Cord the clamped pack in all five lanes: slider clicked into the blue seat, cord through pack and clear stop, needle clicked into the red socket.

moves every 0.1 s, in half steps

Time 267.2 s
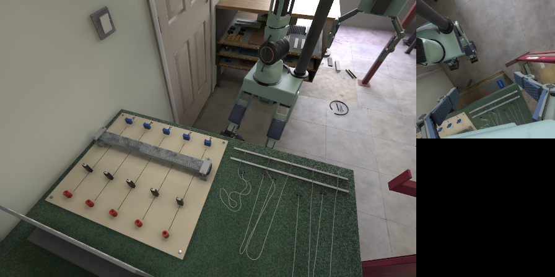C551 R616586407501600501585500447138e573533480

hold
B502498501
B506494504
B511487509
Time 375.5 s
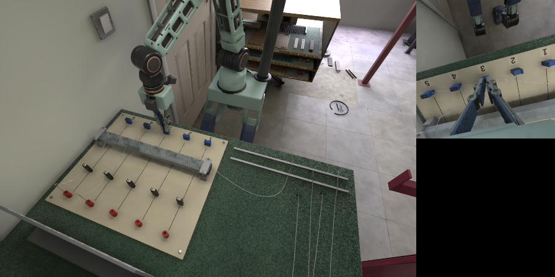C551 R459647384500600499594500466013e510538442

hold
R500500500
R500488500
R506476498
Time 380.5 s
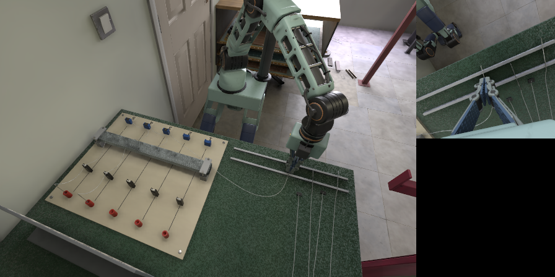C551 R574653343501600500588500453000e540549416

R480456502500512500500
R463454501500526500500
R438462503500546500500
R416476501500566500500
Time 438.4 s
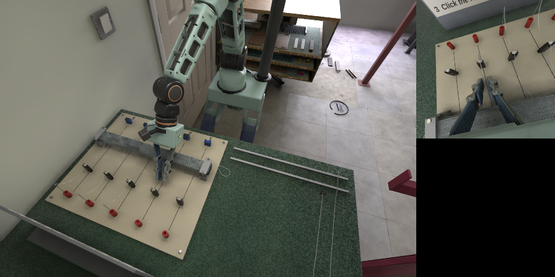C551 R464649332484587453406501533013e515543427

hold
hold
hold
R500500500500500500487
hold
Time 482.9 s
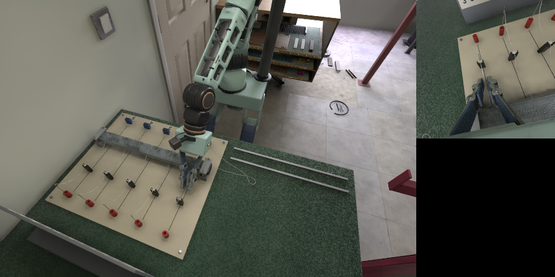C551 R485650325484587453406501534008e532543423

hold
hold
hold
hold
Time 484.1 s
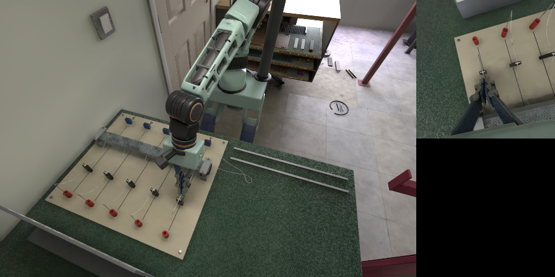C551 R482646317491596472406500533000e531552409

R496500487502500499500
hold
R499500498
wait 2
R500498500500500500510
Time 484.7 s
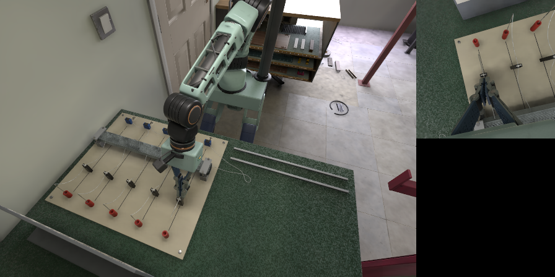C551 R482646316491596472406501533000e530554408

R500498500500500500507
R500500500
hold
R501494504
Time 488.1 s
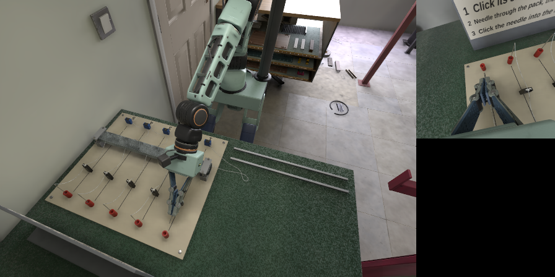C551 R477647302479576439406500533000e526550412

R493498479506476519500
R496490487511458534500
R496486487515442548500
R494484487518432555500
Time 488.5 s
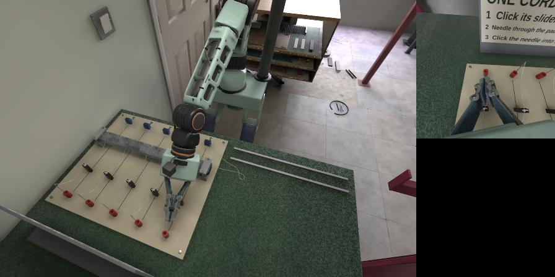C551 R476645298479576438403475503000e524551411

R494484487519428559500
R496484489521426558500
R498486488521428558500
R496488487521426558500
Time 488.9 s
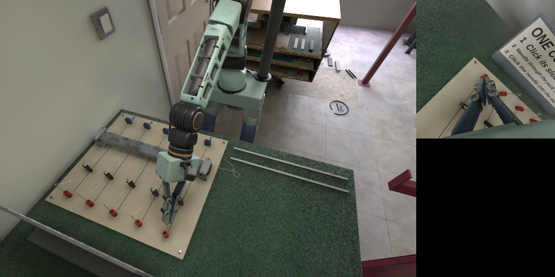C551 R475642296479576438435442451000e519551412

R496492489519426559500
R494492489519426559500
R497492490521426558500
R497494490521428558500
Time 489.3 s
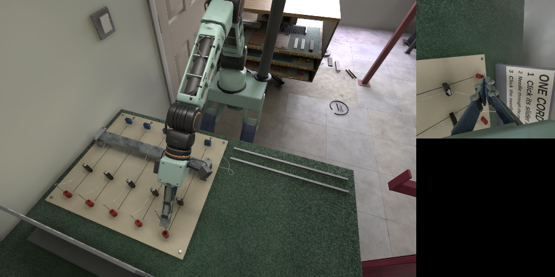C551 R474640293480576438501437423000e514552412

R498496492521428558500
R498496492521426560500
R498496492521426558500
R498500494520428557500
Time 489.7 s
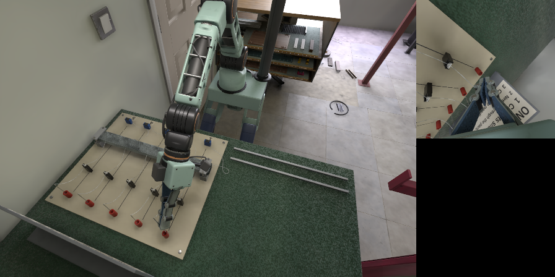C551 R474639291479576439565464433000e509553412

R498500494519434553500
R499498496513448542500
R499500498510462530500
R500504500505480517500
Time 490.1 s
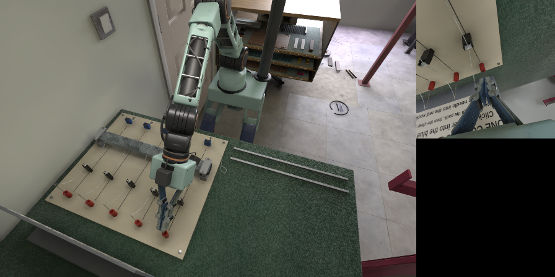C551 R474639291479576438592493461000e505553413

R501508497502492508500
hold
hold
hold
hold
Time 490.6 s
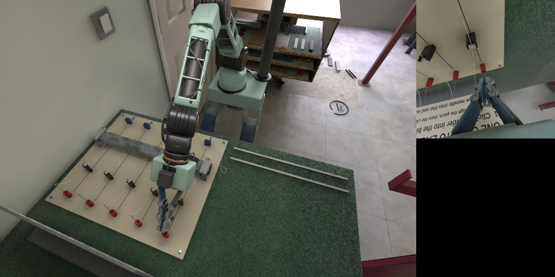C551 R474640290479576439594499467000e505554412

hold
R500508500
R500518500
R500524500
R500524500
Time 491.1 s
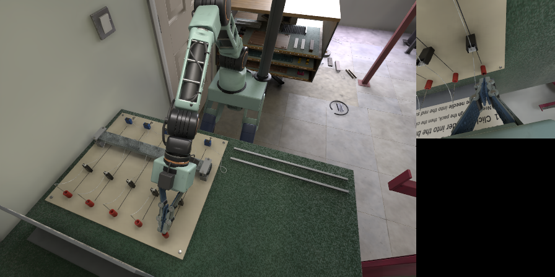C551 R474642290479576438594499467000e505554412

R498524501
R498514501
R500506500
R500506500502500499500
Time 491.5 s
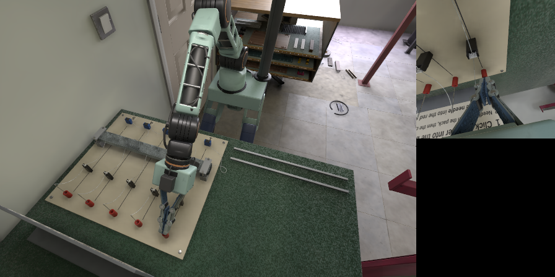C551 R474646290479576438594499467000e505555411

hold
hold
R500508500
R500512500
R500516500
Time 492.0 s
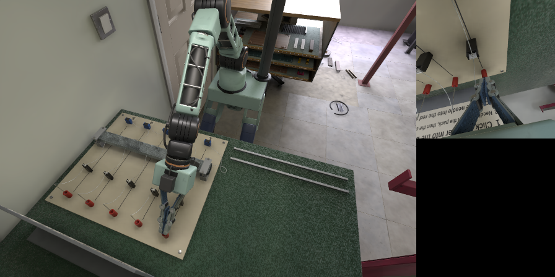C551 R474646290479576438594499467000e505555410

R500520500
hold
hold
hold
R500524500
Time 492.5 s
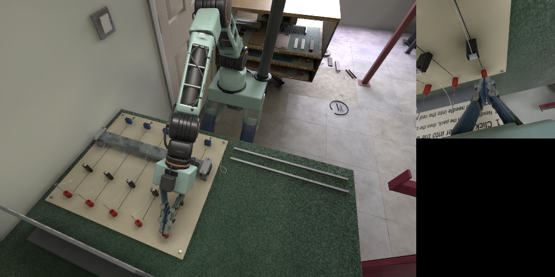C551 R474646290479575438594499467000e505555410

R500526500
hold
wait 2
R499530498
R499534498
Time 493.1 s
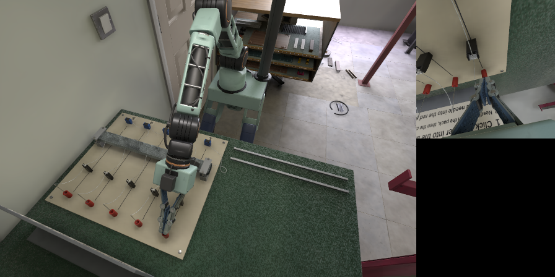C551 R474646290479575437594499467000e505555410

hold
R500534500
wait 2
R500540500
R500544500
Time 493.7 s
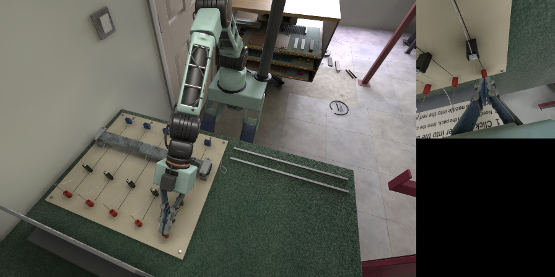C551 R474646290479574436594499467000e506555410

hold
hold
hold
R500550500
R500556500
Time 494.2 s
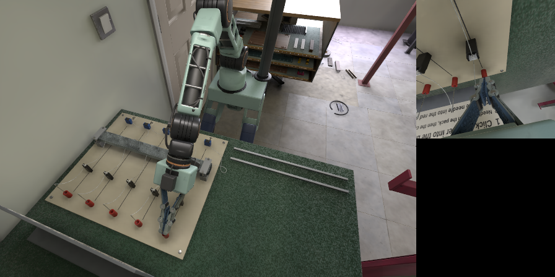C551 R474646290478573435594499467000e506555410

hold
hold
R501556502
hold
hold
R500558500
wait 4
R501550502
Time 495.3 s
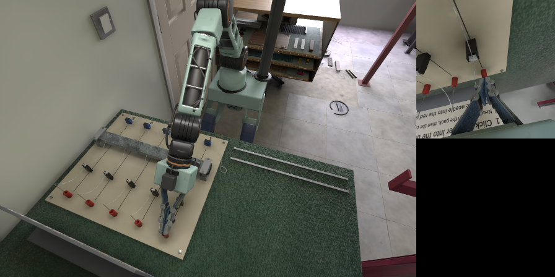C551 R473646290478573435594499467000e506555410

R501540502
R501530502
R501518502
R500512500
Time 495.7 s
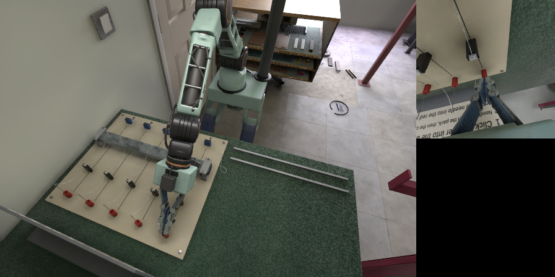C551 R474646290479575437594499467000e506555410

R500506500506500498510
R500504500
hold
hold
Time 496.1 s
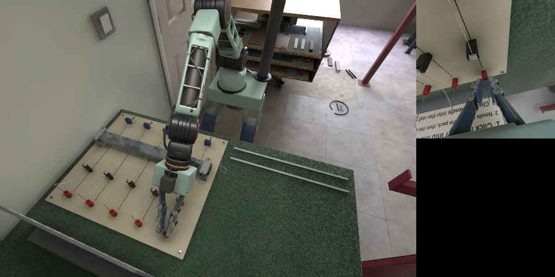C551 R474646290479576439594499467016e505556410

R501498502
R504490511
R507478521
R509466529e500474534
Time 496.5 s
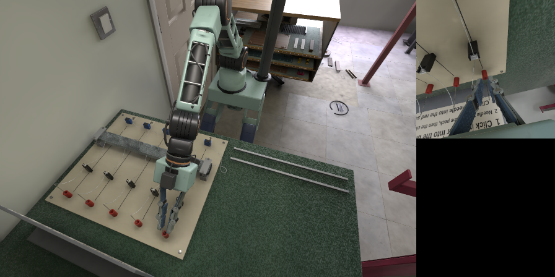C551 R474644293479576439594499467016e506553413

R510466532e501474537
R507474523
R506486511
hold
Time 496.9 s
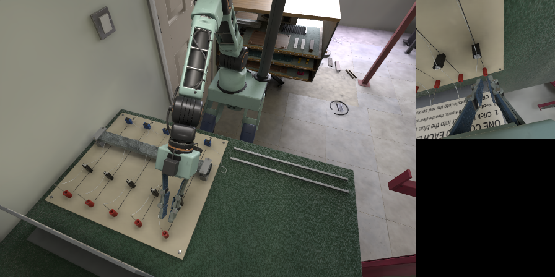C551 R476638298479576439594499467016e506549418

hold
hold
hold
hold
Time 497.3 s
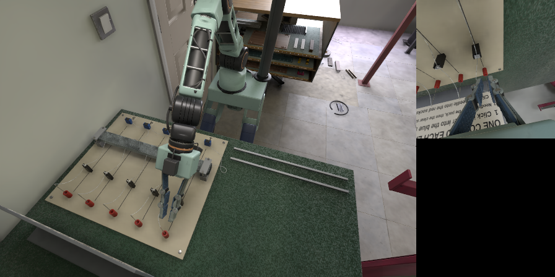C551 R476638298479576439594499467016e506549419

R504492511
R508480525
R514464538
R517454547
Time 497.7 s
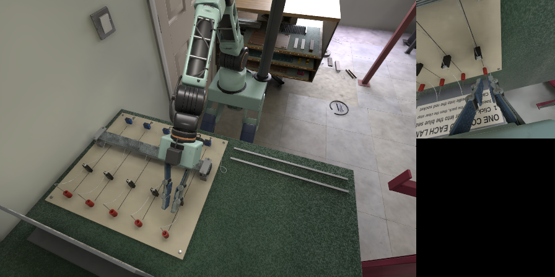C551 R478633304479576439594499467016e508546424

R518448555
R519442561500500500540
R522440562502500499540
R521442558502500499540
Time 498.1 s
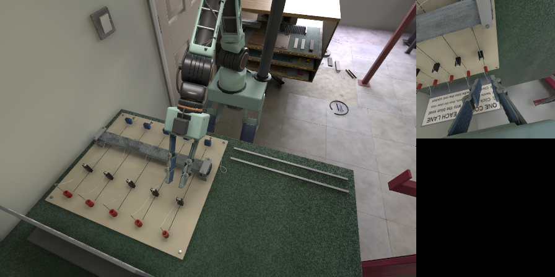C551 R483620317479576439594499467033e514538438

R517454547502500499540
R513466536502500499540
R507480521
R504490511
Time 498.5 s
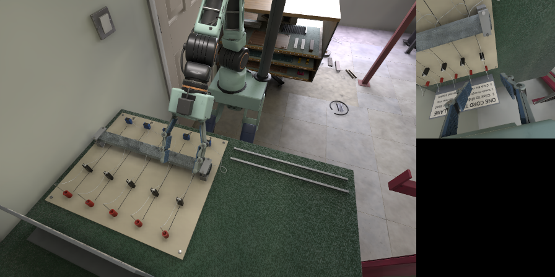C551 R485614324479576439594500467080e519535447

hold
R500500500
hold
R500500500
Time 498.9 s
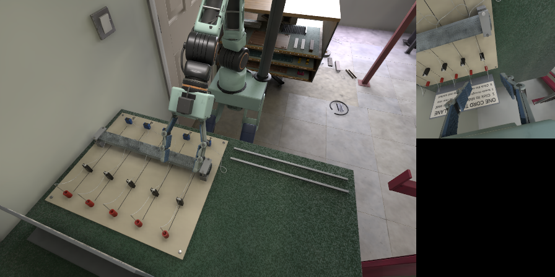C551 R485614324479577439594500467080e519535448

hold
hold
hold
hold
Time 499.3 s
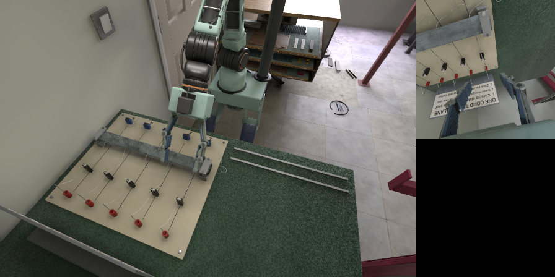C551 R485614324479577439594499467080e519535448

hold
hold
hold
hold
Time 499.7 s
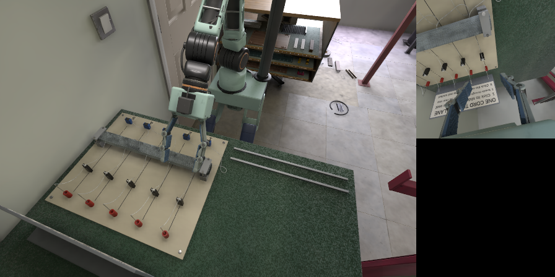C551 R485614324479577439594499467080e519535448

hold
hold
hold
hold
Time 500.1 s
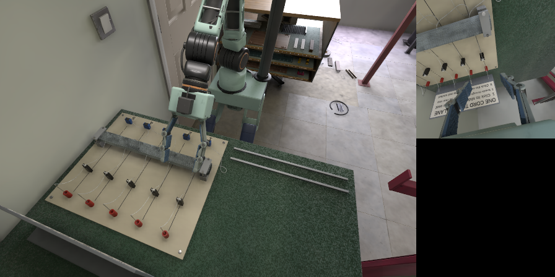C551 R485614324479577439594499467080e519535448

hold
hold
hold
hold
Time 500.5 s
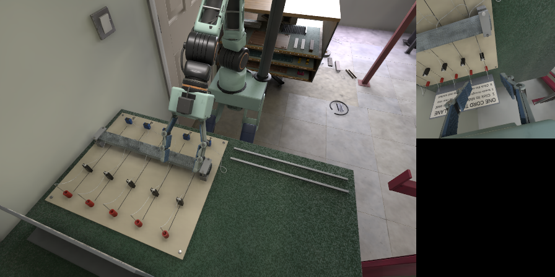C551 R485614324479577439594500467080e519535448

done
